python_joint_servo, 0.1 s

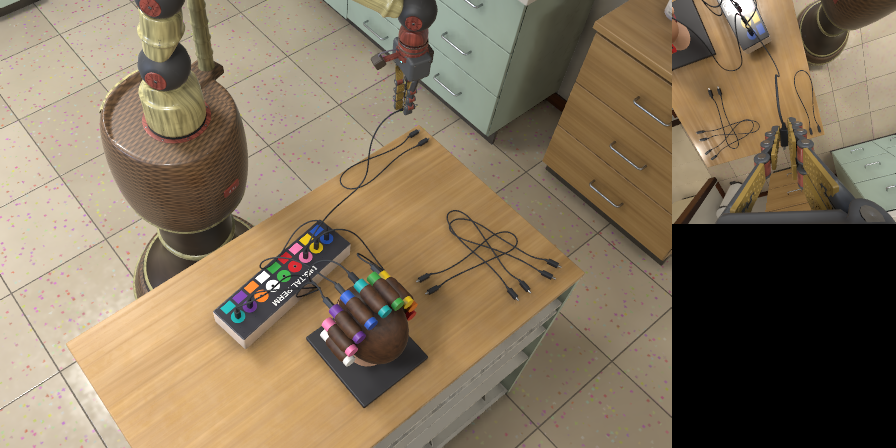R joints -22 7 27 74 1 70 -37, 587 233 1200, 1 3 -100, -86 52 0, 12. Torso joints 257. Base. Camera 1104 -831 2437, -30 46 -83, 82 58 2
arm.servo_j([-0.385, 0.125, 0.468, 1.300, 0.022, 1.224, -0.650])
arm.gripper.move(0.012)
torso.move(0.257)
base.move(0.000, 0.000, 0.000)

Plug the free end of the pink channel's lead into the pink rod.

arm.servo_j([-0.265, 0.103, 0.433, 1.286, 0.049, 1.289, -0.633])
arm.gripper.move(0.000)
